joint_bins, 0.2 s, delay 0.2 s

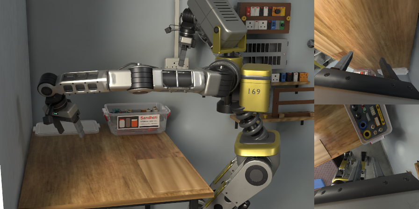R joints 127 57 -77 131 127 -103 66, 269 -182 323, 16 5 -99, 26 -96 -1, 30. L joints 99 44 -116 34 -43 98 66, 530 396 149, -11 -48 -87, 98 -22 0, 78. Torso joints 316. Base. Camera -143 1761 594, 25 -94 -23, -97 -26 1

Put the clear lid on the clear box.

128 128 128 128 128 128 128 69 128 128 128 127 128 128 127 181 128 133 127 102
